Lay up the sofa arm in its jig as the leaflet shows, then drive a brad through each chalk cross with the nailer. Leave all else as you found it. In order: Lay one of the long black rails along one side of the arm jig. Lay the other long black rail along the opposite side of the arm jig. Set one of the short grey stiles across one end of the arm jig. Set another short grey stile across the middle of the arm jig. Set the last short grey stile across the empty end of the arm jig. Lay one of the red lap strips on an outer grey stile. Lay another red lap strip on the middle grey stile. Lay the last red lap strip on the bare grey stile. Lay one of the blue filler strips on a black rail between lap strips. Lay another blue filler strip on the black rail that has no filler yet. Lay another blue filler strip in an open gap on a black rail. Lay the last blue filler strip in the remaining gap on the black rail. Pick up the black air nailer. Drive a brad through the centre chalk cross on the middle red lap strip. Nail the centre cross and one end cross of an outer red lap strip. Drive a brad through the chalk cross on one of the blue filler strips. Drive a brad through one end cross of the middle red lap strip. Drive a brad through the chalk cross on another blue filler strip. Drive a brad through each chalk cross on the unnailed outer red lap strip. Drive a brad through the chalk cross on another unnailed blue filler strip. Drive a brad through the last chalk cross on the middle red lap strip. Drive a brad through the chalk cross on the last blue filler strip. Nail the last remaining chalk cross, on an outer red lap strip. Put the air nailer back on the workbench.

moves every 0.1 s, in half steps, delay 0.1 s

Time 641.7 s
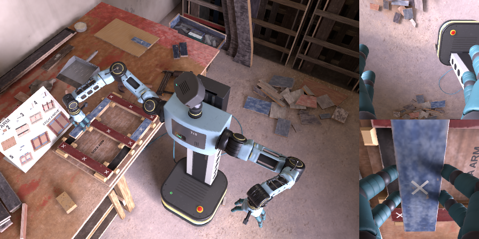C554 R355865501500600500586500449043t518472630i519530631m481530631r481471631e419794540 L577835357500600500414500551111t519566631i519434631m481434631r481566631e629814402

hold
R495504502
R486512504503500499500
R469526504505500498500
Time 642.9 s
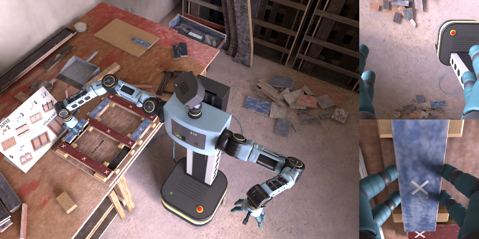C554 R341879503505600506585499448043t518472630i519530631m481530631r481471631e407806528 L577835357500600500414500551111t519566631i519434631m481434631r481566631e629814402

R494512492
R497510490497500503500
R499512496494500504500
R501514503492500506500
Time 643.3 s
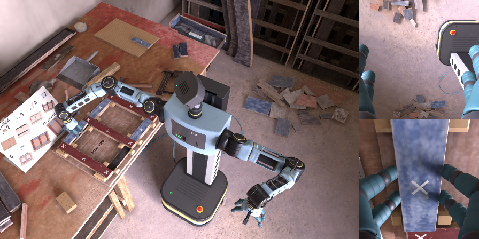C554 R341882501504600505585499448043t518472630i519530631m481530631r481471631e407807528 L576835357500600500414500551111t519566631i519434631m481434631r481566631e629814402

R505514504489500507500t500525491i500458480m500458480r500540481
R504512506t500509498i500484496m500484496r500515496
R504508506t500499500i500501500m500501500r500499500
Rt500497500i500503500m500503500r500497500
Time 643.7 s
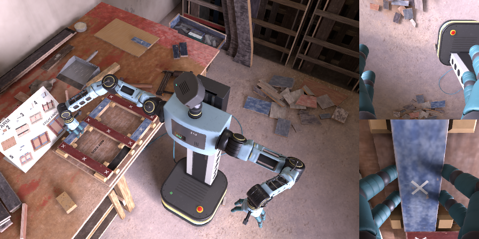C554 R341884502501600500585499448046t518470630i519532631m481531631r481470631e408806529 L577835357500600500414500551111t519566631i519434631m481434631r481566631e629814402

Rt500496500i500505500m500505500r500496500
Rt500491500i500509500m500508500r500491500
Ri500507500
Rt500495501i500504500m500504500
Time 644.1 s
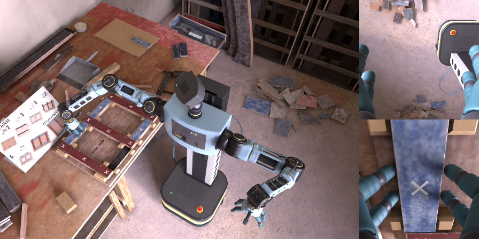C554 R341885502501600500585499448061t518462630i519539631m481538631r481462631e408806529 L577835357500600500414500551111t519566631i519434631m481434631r481566631e629814402

Rr500498500
R502492501
R502482501
R502462501
R501436503499500502500
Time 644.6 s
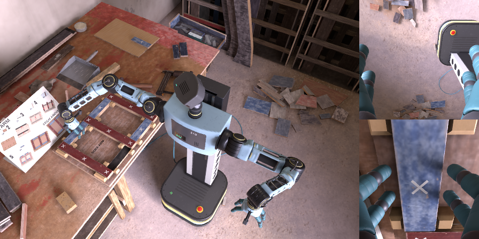C554 R341883502501600500585499448064t518460631i519540631m481539631r481460631e408805530 L577835357500600500414500551111t519566631i519434631m481434631r481566631e629814402

R503416497499502502500t500499500m500501500r500499500
R506408487500506500500
R510420465500518500500
R513444437500532500500
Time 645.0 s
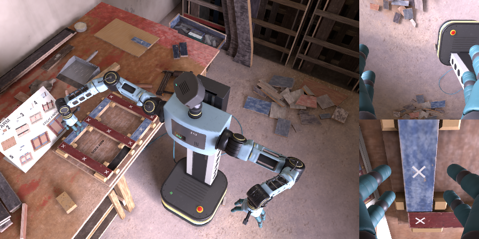C554 R341870501500600500584500446064t518460631i519540631m481540631r481460631e410802532 L577835358500600500414500551111t519566631i519434631m481434631r481566631e629814402

R517468408500546500500
R521486389500556500500
R523494379498562499500
R525498373498564499500
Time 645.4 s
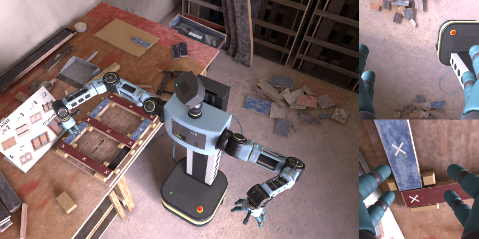C554 R344865486500600501568500427065t518460631i519540631m481540631r481460631e407806527 L577835357500600500414500551111t519566631i519434631m481434631r481566631e629814402

R525498378498562499500
R523498385500558500500
R520498405499548502500
R515498431499534502500
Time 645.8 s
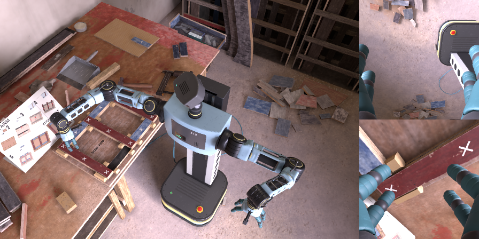C554 R347865466500600501539500408065t518460631i519540631m481540631r481460631e402814518 L577835357500600500414500551111t519566631i519434631m481434631r481566631e629814402

R511498457497522501500
hold
hold
hold
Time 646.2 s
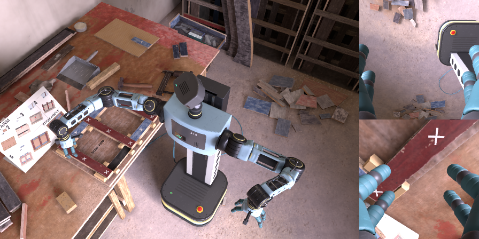C554 R349865459500600500527500404065t518460631i519540631m481540631r481460631e401816515 L577835357500600500414500551111t519566631i519434631m481434631r481566631e629814402

R502500501500500500500
hold
B499500499
B494500495
R501498503 B485499486
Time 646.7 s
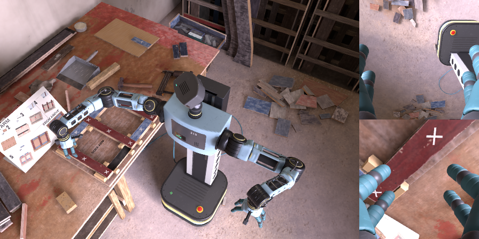C554 R349865459500600500527500404065t518460631i519540631m481540631r481460631e402816516 L576835357500600500414500552111t519566631i519434631m481434631r481566631e629814402

B473499474
B462499464
B453499456
B445499449
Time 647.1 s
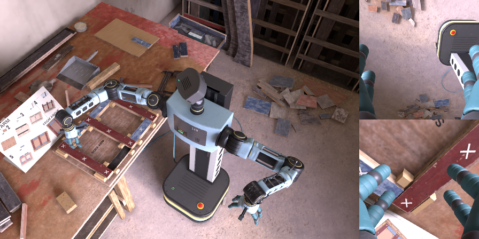C554 R354865486500600500519500402065t518460631i519540631m481540631r481460631e414816542 L572835365500600500419500559111t519566631i519434631m481434631r481566631e629814406

B439500443
B436500439
B434500438
B434500438
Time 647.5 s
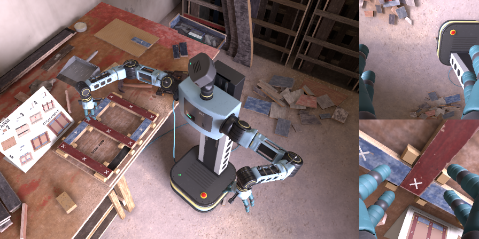C554 R373865538500600500501500400065t518460631i519540631m481540631r481460631e442816584 L566835381500600500430500572111t519566631i519434631m481434631r481566631e629814411

B436500439
B440500443
B446499449
B454499456
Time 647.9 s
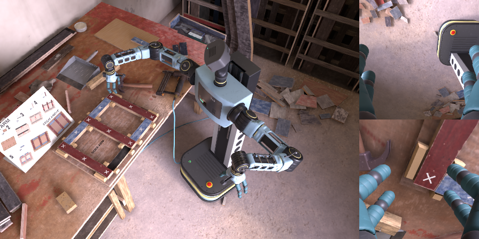C554 R401865588500600500483500401065t518460631i519540631m481540631r481460631e475816618 L563835399500600500444500583111t519566631i519434631m481434631r481566631e630814416

B463499464
B473499474
B484499485
B494499493
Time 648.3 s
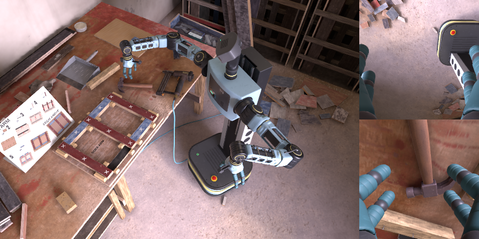C554 R420865612500600500474500403065t518460631i519540631m481540631r481460631e493816633 L563835408500600500453500588111t519566631i519434631m481434631r481566631e630814419

B500492492
B502480483
B503466472
B503456462
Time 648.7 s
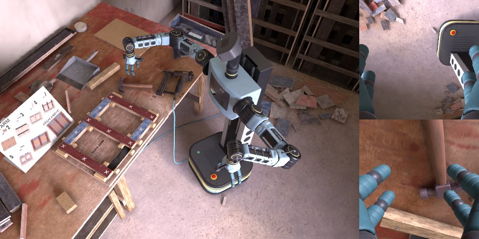C554 R420864621500600501470501405065t518460631i519540631m481540631r481460631e494816644 L556836412500600501456499590111t519566631i519434631m481434631r481566631e620814423

B503447455
B503442451
B503440449
B502441449
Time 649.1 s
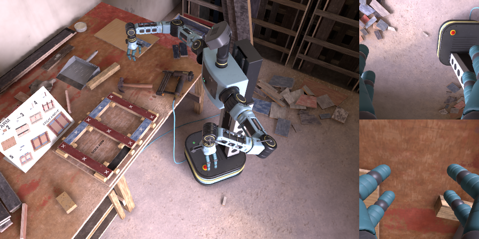C554 R421865665500600500457500410065t518460631i519540631m481540631r481460631e499816677 L527835439500600500469500595111t519566631i519434631m481434631r481566631e592814440

B502444451
B503451457
B503460465
B502470474
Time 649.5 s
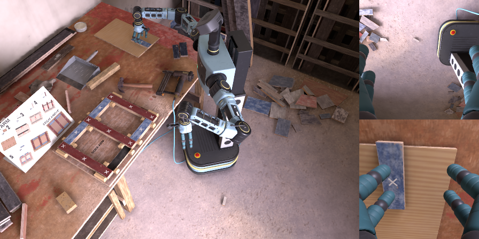C554 R430865707500600499445500416065t518460631i519540631m481540631r481460631e507816705 L502835468500600500483500598111t519566631i519434631m481434631r481566631e568814459

B501482485
hold
hold
hold
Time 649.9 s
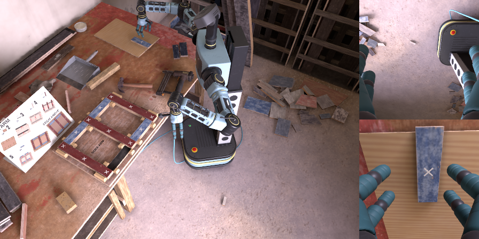C554 R433865718500600500442500419065t518460631i519540631m481540631r481460631e509816711 L496835477500600500486500599111t519566631i519434631m481434631r481566631e564814463

hold
hold
hold
hold
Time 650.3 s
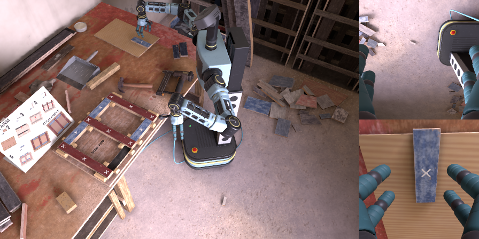C554 R433865717500600500442500419065t518460631i519540631m481540631r481460631e509816711 L496835476500600500486500599111t519566631i519434631m481434631r481566631e564814463

hold
R495506492
R487520487500498500500
R483554485
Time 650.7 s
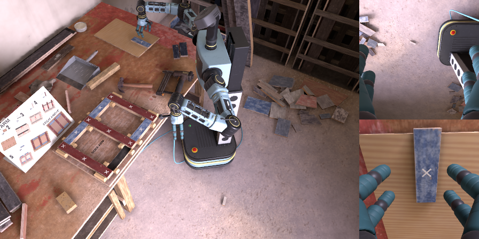C554 R432865716500600500442500419065t518460631i519540631m481540631r481460631e508817711 L496835476500600500486500599111t519566631i519434631m481434631r481566631e564814463

R486584485
R492602491
R498602497
R502584499
